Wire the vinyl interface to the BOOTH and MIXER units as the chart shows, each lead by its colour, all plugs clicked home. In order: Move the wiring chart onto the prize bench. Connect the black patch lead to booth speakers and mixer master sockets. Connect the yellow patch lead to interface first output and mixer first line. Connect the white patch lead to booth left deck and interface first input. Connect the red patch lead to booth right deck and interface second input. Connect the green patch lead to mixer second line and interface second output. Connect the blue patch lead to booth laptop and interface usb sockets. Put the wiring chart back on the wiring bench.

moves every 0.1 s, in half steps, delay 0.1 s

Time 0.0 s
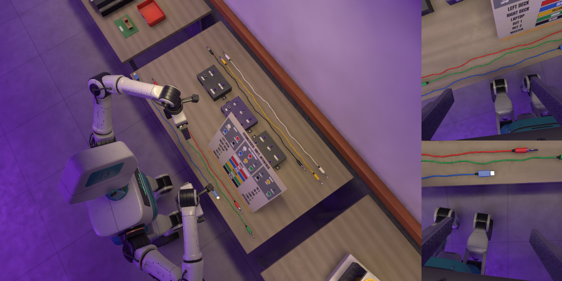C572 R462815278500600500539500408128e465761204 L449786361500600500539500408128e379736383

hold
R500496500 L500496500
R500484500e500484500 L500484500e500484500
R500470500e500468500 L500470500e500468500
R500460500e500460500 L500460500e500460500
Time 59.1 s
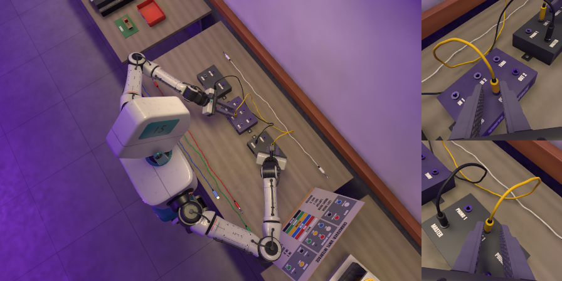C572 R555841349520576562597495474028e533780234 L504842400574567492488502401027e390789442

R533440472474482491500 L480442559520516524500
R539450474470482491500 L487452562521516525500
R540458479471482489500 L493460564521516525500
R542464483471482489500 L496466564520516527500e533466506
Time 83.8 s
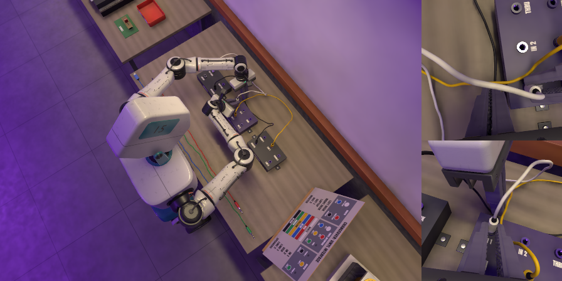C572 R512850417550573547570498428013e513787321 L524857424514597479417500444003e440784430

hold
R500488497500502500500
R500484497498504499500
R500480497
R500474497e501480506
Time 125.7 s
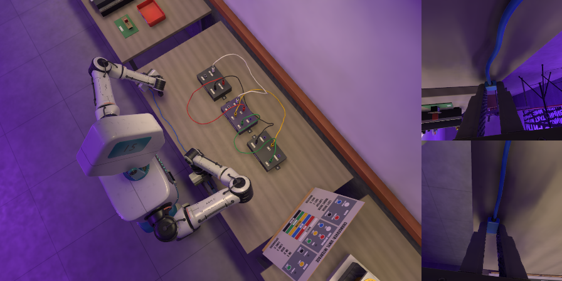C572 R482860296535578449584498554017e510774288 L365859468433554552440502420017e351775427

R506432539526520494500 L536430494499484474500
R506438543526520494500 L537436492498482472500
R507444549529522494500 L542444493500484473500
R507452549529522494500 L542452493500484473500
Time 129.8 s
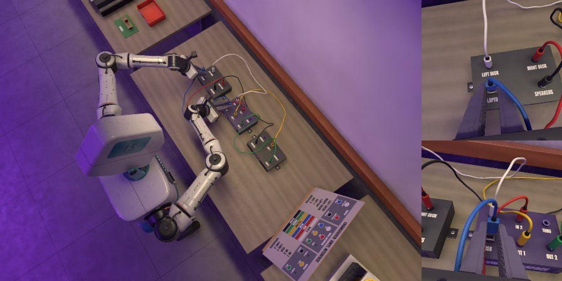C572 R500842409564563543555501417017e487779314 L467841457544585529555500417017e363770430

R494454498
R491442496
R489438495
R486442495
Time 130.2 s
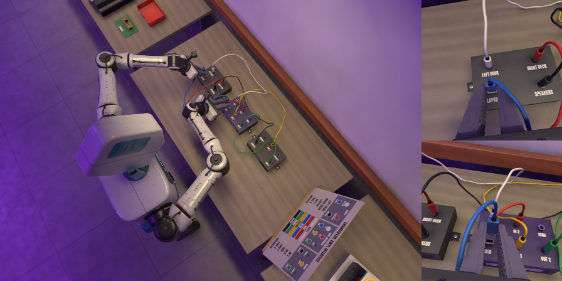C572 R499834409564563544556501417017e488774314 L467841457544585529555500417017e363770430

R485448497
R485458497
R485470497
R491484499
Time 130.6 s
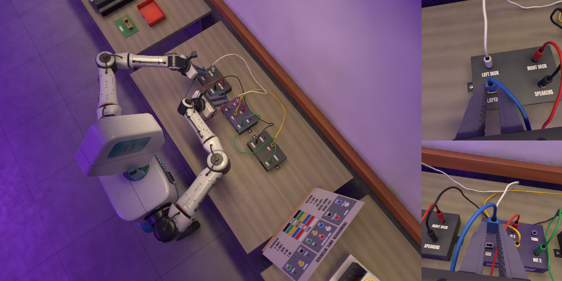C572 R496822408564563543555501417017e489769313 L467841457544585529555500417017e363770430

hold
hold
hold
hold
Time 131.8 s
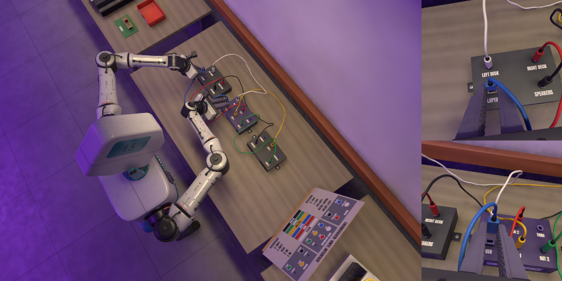C572 R498835409564563543555501417017e488775314 L467840457544585529555500417017e364769430

R506530502e498528496
R503516500e500520497
hold
hold
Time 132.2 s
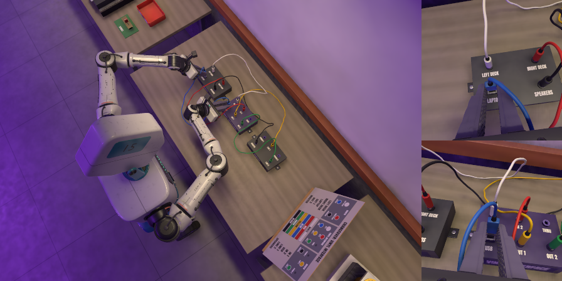C572 R500842409564563543555501417017e487781314 L467840457544585530555500417017e364768430

hold
hold
Re502516494
Re501536491
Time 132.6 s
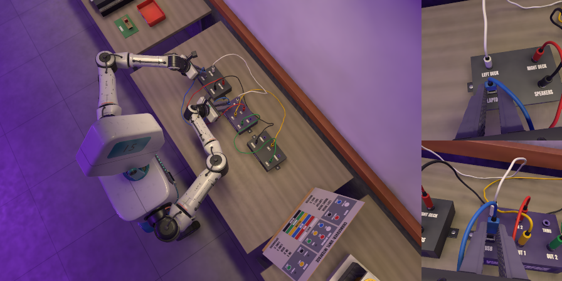C572 R500842409564563543555501417017e487781314 L467840457544585529555500417017e364769430

R500500500501500498500e499542492
Re497544490
R500502500 L500502503
R501508498500500497500e495520497 L500506503
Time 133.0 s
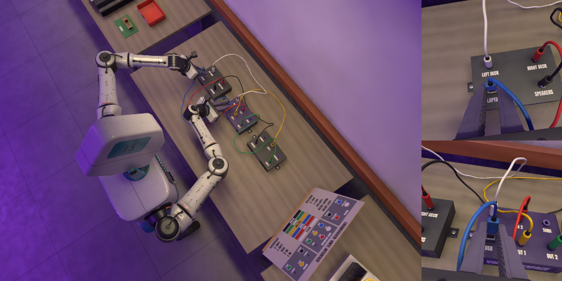C572 R500842409564563544555501417017e487789312 L467841457544585529555500417017e364769430

R498510499e494512501 L499510502498500499500
R498512499 L499512502
R500510500 L499512502
R500512500 L500510500
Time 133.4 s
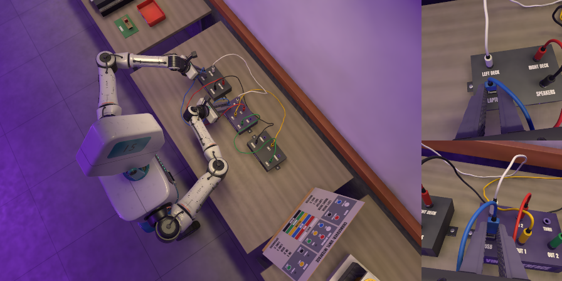C572 R500844409565562543555500417017e486792312 L467842458545585529555499417017e364769430

R500510500 L501510498
R500512500 L501514498500500500500
R498510499 L500516500
L500516500
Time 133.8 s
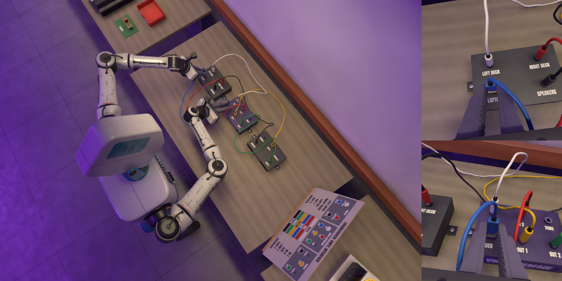C572 R500846409565562544556501417017e486793311 L467843458545584530556500417017e364770430

hold
hold
L500506500
L500498500
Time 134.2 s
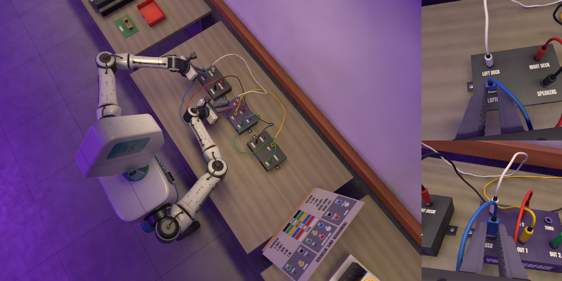C572 R500846409565561544556501417017e486793311 L467843458545584530556500417017e363770430

L500490500498500503500
L501490498498500503500
hold
hold
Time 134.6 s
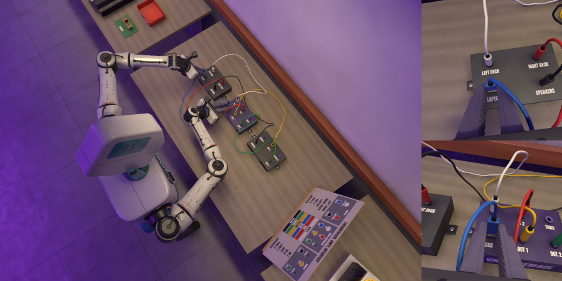C572 R500846409565562544556500417017e486793311 L467842458543586528555499417017e364769430

hold
L499502502
L499504502501500498500
R498504499 L499508502
L500512500
L500512500
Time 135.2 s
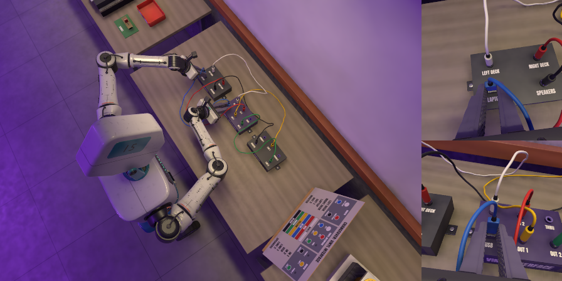C572 R500846409565562544556500417017e486793311 L467843458544585529555499417017e364769430

L500512500
hold
hold
hold
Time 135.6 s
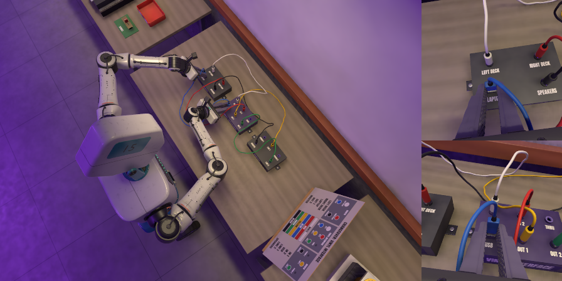C572 R500846409565562544556500417017e486793311 L467844458544585529555499417017e364770430

R498508499498500503500 L500514500
R498510499 L500522500
hold
hold
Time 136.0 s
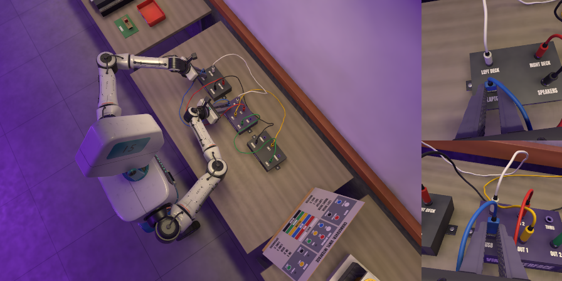C572 R500846409565562544556501417017e486793311 L467845458545584529555500417017e364770430

L499518502495500504500
hold
R498510499 L500520500
L500524500
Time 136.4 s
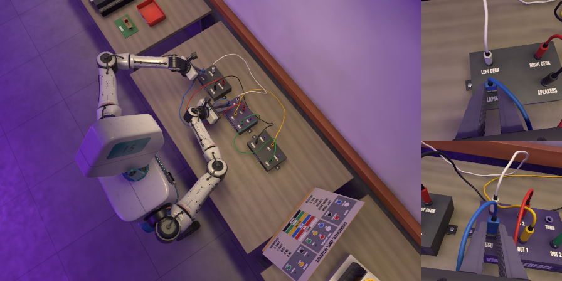C572 R500846409565562544556501417017e486793311 L467845458545585528555499417017e364770430

L500526500
L500526500498500503500
R498510499 L498524499
L497528500
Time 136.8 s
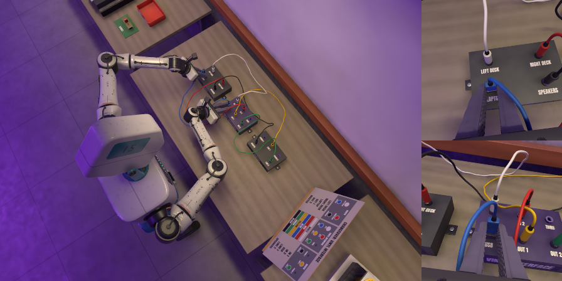C572 R500846409565562544556501417017e486793311 L467846458544585529555499417017e365770430

L497530500
L497534500
L497536500
L497540500
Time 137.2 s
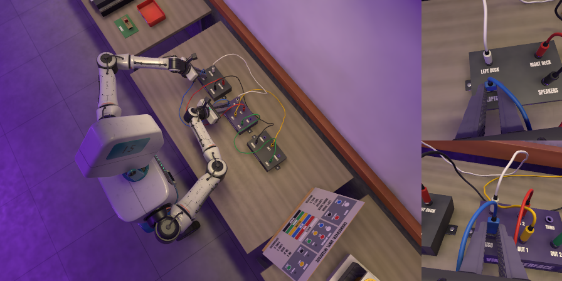C572 R500846409565562544556501417017e486793311 L467846458545584529555499417017e364771430

L497542500
R498510499495502504500 L497544500
L497546500
R498508499 L497544500
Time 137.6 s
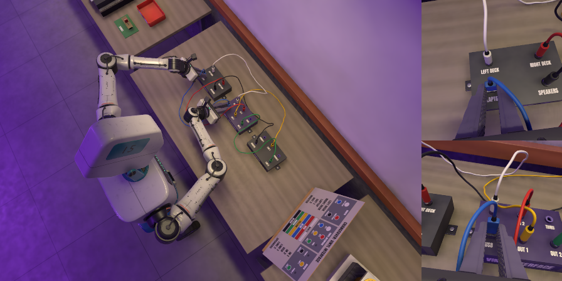C572 R500846409565562544555501417017e485793312 L467846458546584529555499417017e364771430

R498498499 L497532500
R498486499 L497522500
R498484499 L497518500
R498490499
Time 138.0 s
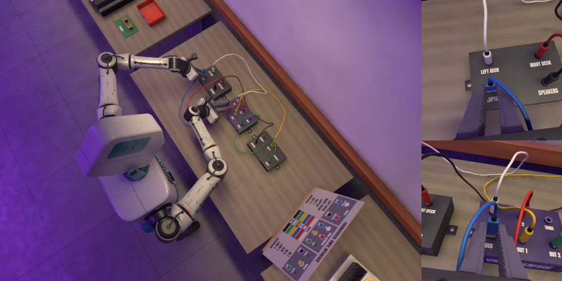C572 R500845409564563543555500417017e486793312 L467846458545585529555499417017e364771430

L498518499
hold
hold
hold
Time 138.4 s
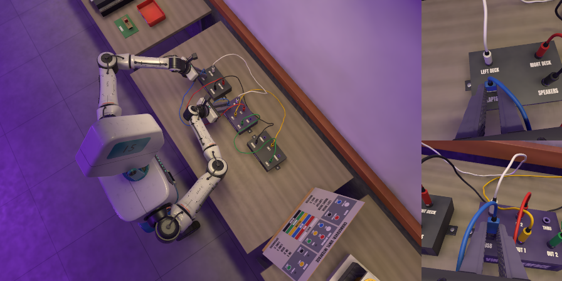C572 R500844409564564543555500417017e486792312 L467846458545585529555499417017e364771430

R503502502
R502504504
R502504504
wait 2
L497516500497500505514
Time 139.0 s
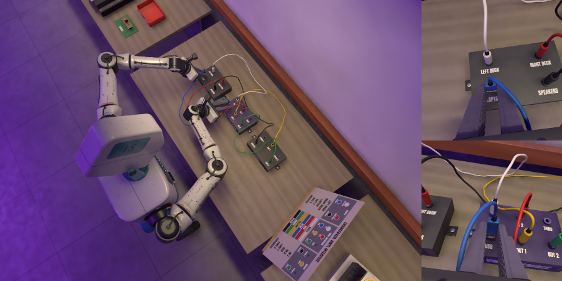C572 R500844409564563543555500417017e485792312 L467846458545585529555499417017e365771430

hold
L500514500
R502502501
L502504501500500500500
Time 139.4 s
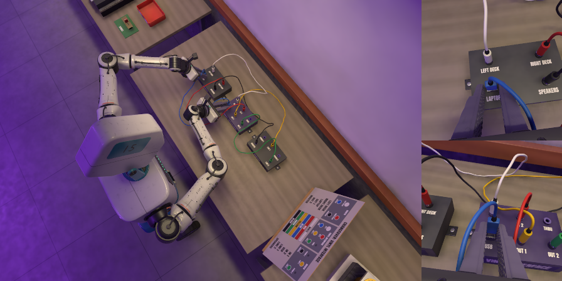C572 R500844409564564543555500417017e486792312 L466847458543586528556499417031e365771431

hold
hold
hold
R500498500 L492474494
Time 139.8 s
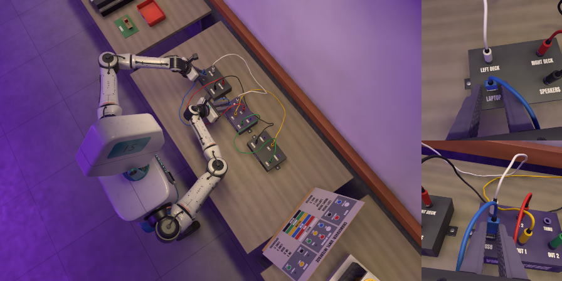C572 R500844409564564543555500417017e486792312 L467848458543586528556499417031e365771431

R500492500 L482444487500498500500
R500490500 L471424482499494502500
R500492500 L461420479498490503500
R500494500 L449420476498484503500
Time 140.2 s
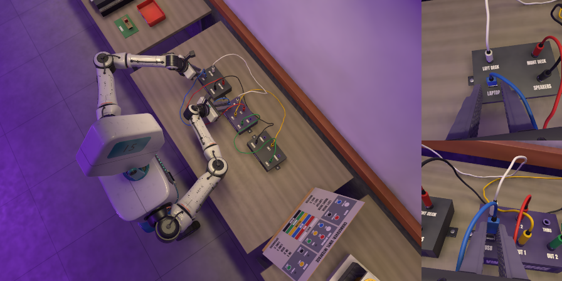C572 R500843409564564542555500417017e486791312 L463837456542586528557499418031e360769430

L441426470497476505529
L440438460495472507500
L447450454494470508500
L455460453493472507500
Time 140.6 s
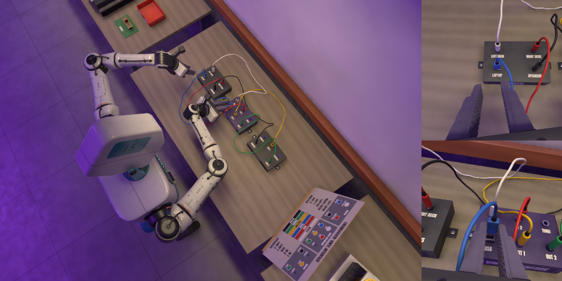C572 R500842409564564542555500417017e486791312 L452822450536587532568499427031e352767427

L464470454494476505500e501482498
L472478460497480505500e509484501
L479484470498484503500
R500500500 L488494482498490503500
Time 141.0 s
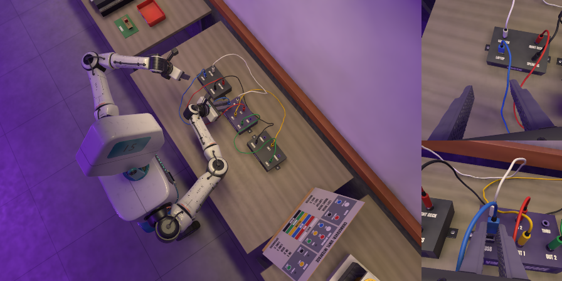C572 R500842409564564542555500417017e486791312 L442813439525590535582500443060e352764427

hold
L500500500
hold
hold
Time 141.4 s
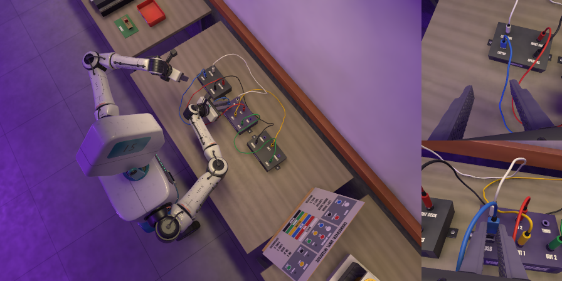C572 R500842409564564543555500417017e486791312 L441812437523591536584500446060e353764427

L500500500
R498500499
R500498497
hold
R500500500
hold
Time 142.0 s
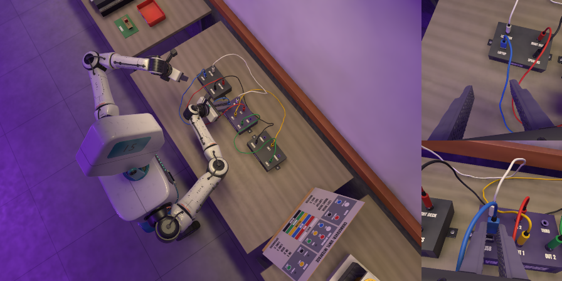C572 R500842409564564543555500417017e486791312 L441812437522591536584500446060e353764427

hold
R502500497 B500500501
R506500495 L496500502 B500500505
R509500491500502500500 L489500502500498500500 B500500510
R509500491500504500500 L482500504 B500500514
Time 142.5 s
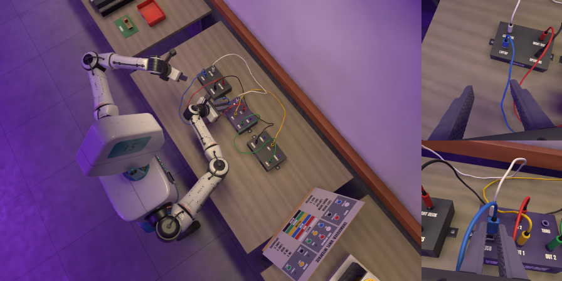C572 R500842409564564543556500417017e487791312 L440812437522591536585500447060e352764427

R513500490500504500500 L484500505500496500500 B500500517
R515500486500504500500 L488500503 B500500517
R518500484500504500500 L494500501 B500500515
R519500482500506500500 L501500498 B500500512
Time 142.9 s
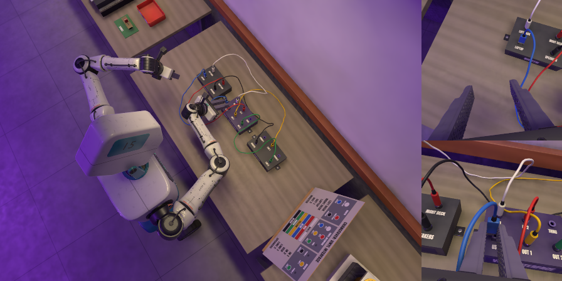C572 R497842411563564544557500418017e488791315 L429812440520591537588500453060e343765423

R518500484e514494493 L508500499500502500500 B500500507
R517500486500504500500 L515500497
R516500487500504500500 L519500496500504500500
R511502491 L515500497
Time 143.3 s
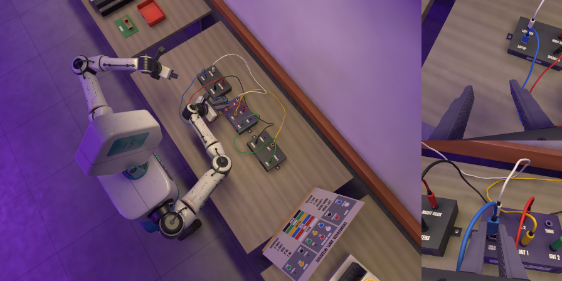C572 R499842410564563543556500417017e490791315 L428812440519591537589500454060e341765423

R505500497500502500500
R501500498 L503500500
hold
hold
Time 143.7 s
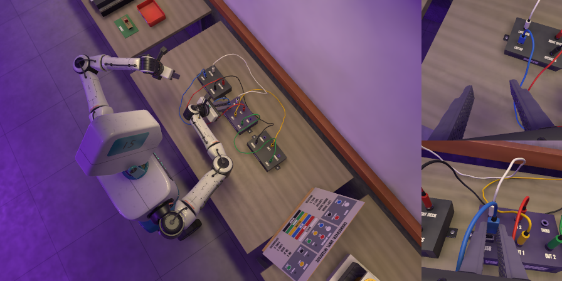C572 R500842409564564543555500417017e491791314 L430812439520591537588500453060e343764423

hold
R499506502
R499510502498498499500 L500500500
R499512502
R500512500
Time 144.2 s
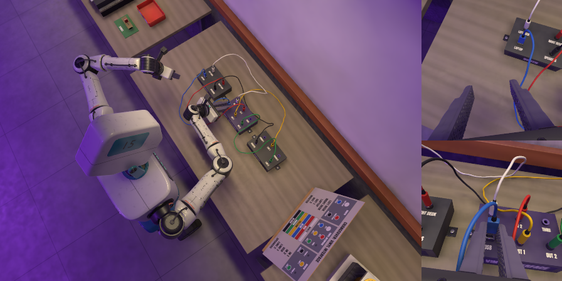C572 R500843409565563543555499417017e491792314 L430812439520591537588500453060e343764423

R500512500
R500510500
R498510499
R498510499
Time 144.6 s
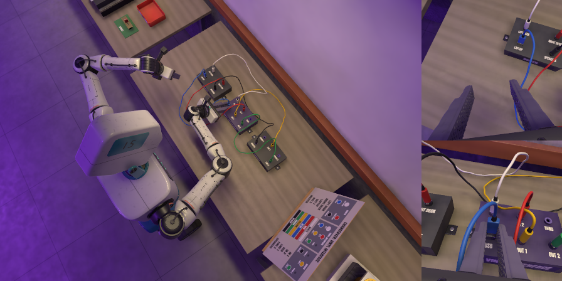C572 R500845409565563543556499417017e490793314 L430812439520591537588500453060e343764423

R498510499
hold
hold
R498514499497502503500
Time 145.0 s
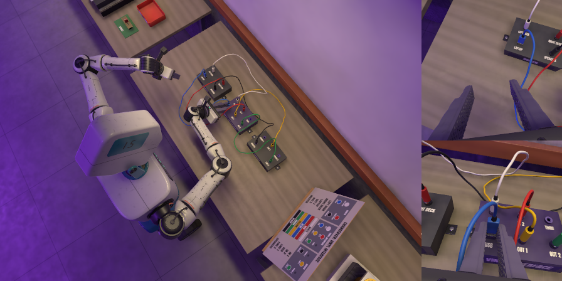C572 R500846409565563543556499417017e490793314 L430812439520591537588500453060e343764423

R498522499
R498528499
R498532499
R500530497
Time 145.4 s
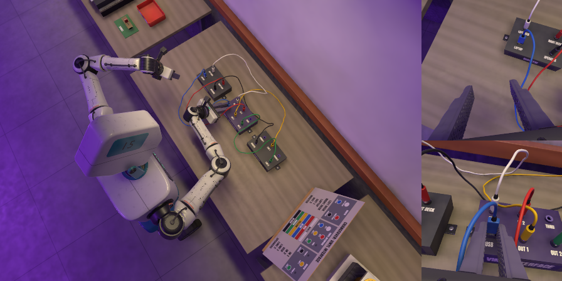C572 R500848409566562543555499416017e489794314 L430812439520591537588500453060e343764423

R500532497
hold
R500530497
R500520497
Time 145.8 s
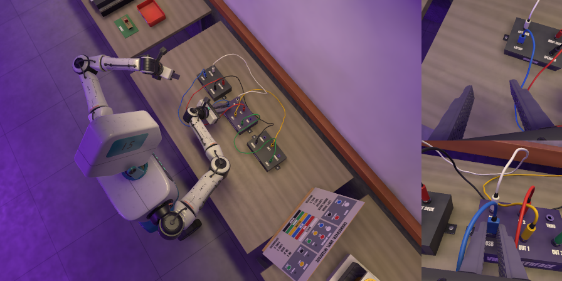C572 R500848409567561543555500416017e489795314 L430812439520591537588500453060e343764423

R500508497
R500506497
hold
R498504499497500503500
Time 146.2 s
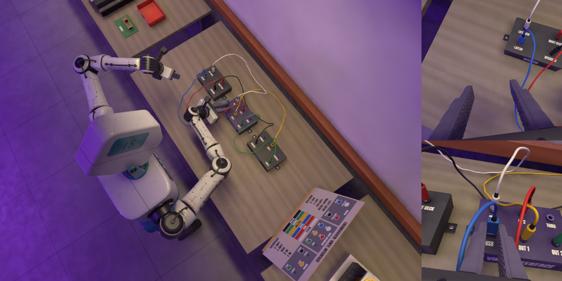C572 R500848409565563543555499417017e489795314 L430812440520591537588500453060e343764423

hold
R498504499499500502514
hold
R498502499
R498500499
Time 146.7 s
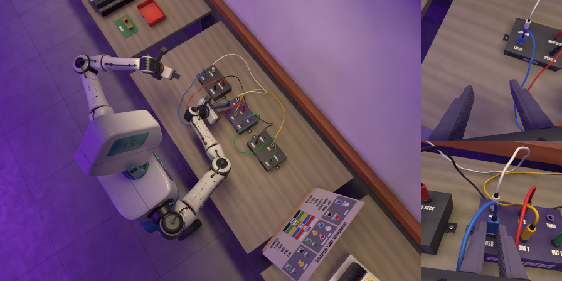C572 R500848409565563543555500417017e489795314 L430812439520591537588500453060e343764423

R500500500
hold
hold
hold
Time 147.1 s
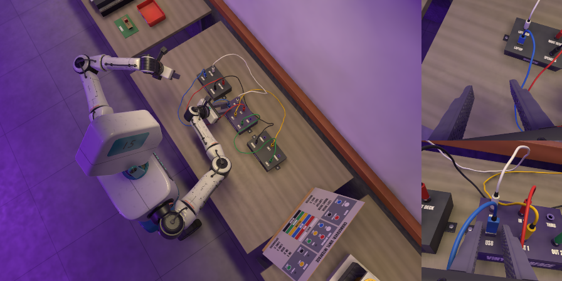C572 R500848409564564542555499417031e489795314 L430812439520591537588500453060e343764423

hold
R486474491e507484501
R471448481e513472500
R464428475e512470502
R465414473e513466500
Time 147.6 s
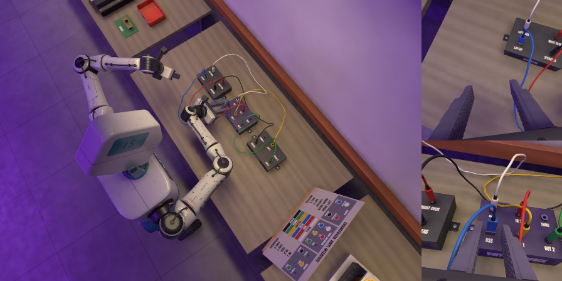C572 R497842407564564542555500417031e491791314 L430812440520591537588500453060e343764423

R480408468e521460494
R499412457500500503500e534460481
R520428439502498504500
R537444422505498504500
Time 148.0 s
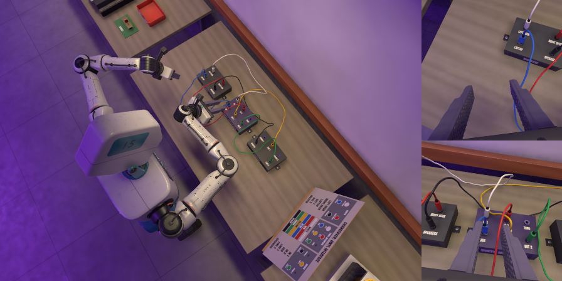C572 R492821398563564544556501417031e496783312 L430812440520591537588500453060e343764423

R548454415505498504500
R551460415505498504500e562488414
R552466413505498504500e557490404
R552468413503498505500e550492401
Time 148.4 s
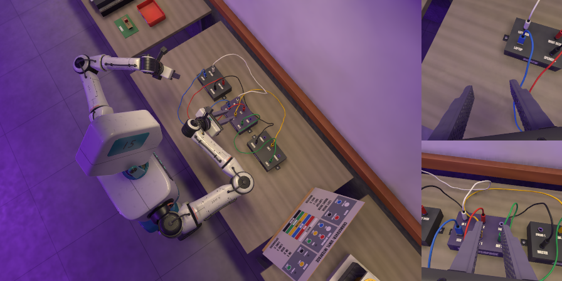C572 R502810379560564548559507419031e511780295 L430812440520591537588500453060e343764423

R553470412505498507500e542494391
R553472412506498505500e533496384
R553472412505498504500e522494380
R553474412503498505537e513494373
